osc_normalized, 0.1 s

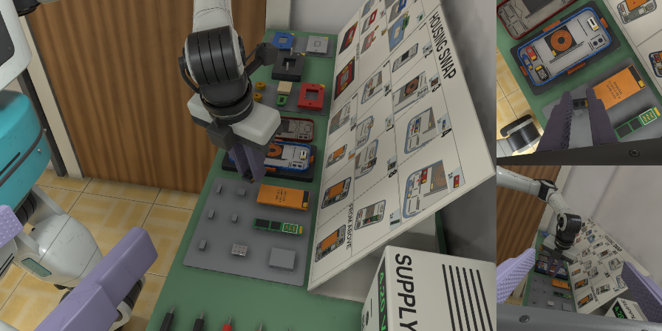R 402 -205 303, 24 97 -7, 93 -21 29, 128. L 466 159 53, 12 30 -95, 92 -38 0, 21. Camera 564 -354 533, -15 73 -67, 98 20 0

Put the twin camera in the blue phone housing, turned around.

[0.000, 0.000, 0.000, 0.000, 0.000, 0.000, -1.00, 0.016, 0.010, 0.002, -0.005, 0.012, -0.114, 0.71]
